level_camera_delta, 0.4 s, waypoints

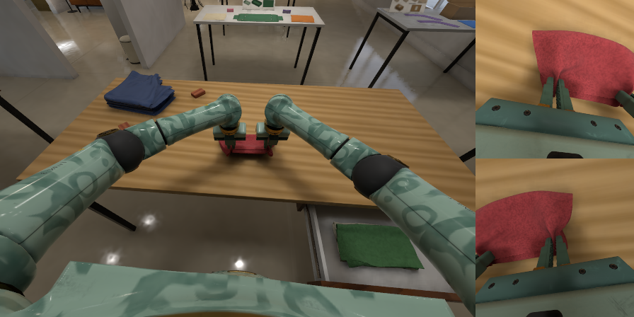R 121 515 457, 0 98 20, 100 0 0, 8. L -26 515 456, 1 98 20, 100 -1 -1, 8. Base. Camera 1420, 0 80 60, 100 0 0

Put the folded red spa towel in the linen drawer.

R501491489499500499496 L497490490500500501496 B500500500
